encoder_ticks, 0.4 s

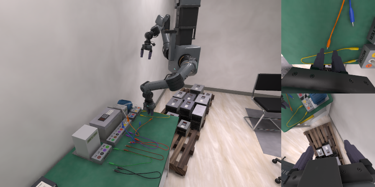R joints -1 141 47 138 -53 48 146, 312 -185 483, 18 5 -98, 61 -79 7, 94. L joints 85 53 -113 115 -64 -2 13, 354 237 76, -15 -14 -98, 69 -72 0, 25. Torso joints 510. Base. Camera 605 1297 817, -14 -88 -45, -99 17 -2
2042,3653,2579,3620,1443,2599,3703,94,3019,2656,764,3357,1320,2027,2195,25,510,0,0,2048

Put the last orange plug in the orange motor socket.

2042,3652,2579,3620,1443,2600,3703,94,3009,2654,761,3348,1330,2021,2179,25,510,0,0,2048
